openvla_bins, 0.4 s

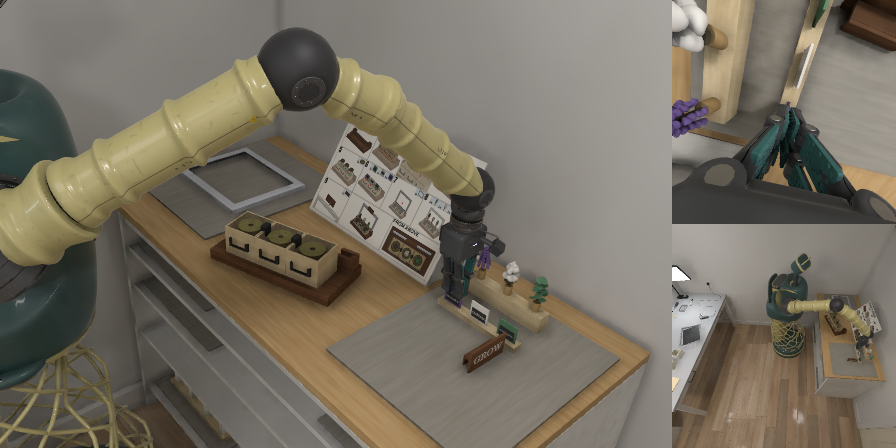R 248 128 1422, -4 84 53, -76 32 -57, 2. Base. Camera 915, 4 -85 -53

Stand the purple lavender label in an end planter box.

129 113 119 128 128 128 0 128 128 128
